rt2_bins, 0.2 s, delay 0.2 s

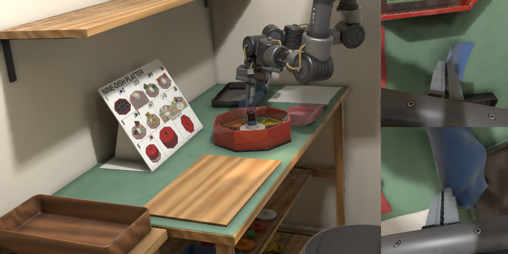R 386 -143 79, 20 1 -98, 97 -12 20, 2. L 406 29 80, 20 -6 -98, 97 -11 20, 2. Base. Camera -157 2077 695, 35 -88 -31, -94 -33 -10

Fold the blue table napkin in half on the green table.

0 120 129 120 129 131 128 242 120 130 120 129 130 128 255 128 128 128
